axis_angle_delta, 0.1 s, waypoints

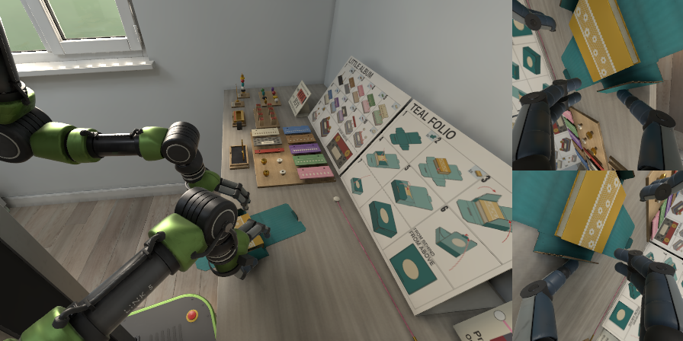R 393 -24 841, 59 38 -71, 51 50 70, 52, tips 0 -37 146, 12 32 146, -12 33 147. L 384 115 841, 63 -31 -71, -57 43 -70, 51, tips 0 37 146, 12 -31 146, -12 -31 146. Base. Camera 295 -342 1346, 24 74 -63, 94 -33 -3

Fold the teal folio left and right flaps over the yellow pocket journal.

right position: 0.0 0.6 0.9; rotation: 0.81 0.03 0.59 0.8; gripper: 3.8; thumb: 0.0 0.4 -0.1; index: 0.0 0.0 0.0; middle: 0.0 0.0 0.0
left position: 0.0 -0.6 0.8; rotation: -0.95 0.11 -0.31 0.7; gripper: 5.2; thumb: 0.0 -0.1 0.0; index: 0.0 0.0 0.0; middle: 0.0 0.0 0.0
base: 0.1 0.0 0.0
